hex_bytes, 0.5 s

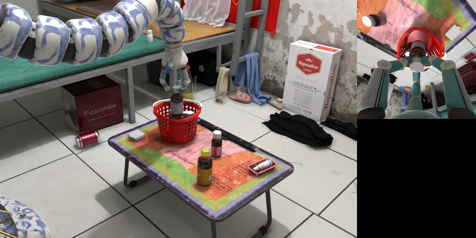R -8 506 1191, 6 100 8, -72 -1 69, 24, tips 0 -19 146, 18 10 146, -18 10 145. Camera 980, 0 47 88, 100 1 0

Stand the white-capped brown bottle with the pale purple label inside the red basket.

86F7F9BF98107F17FDEE2800800800800800800800800800
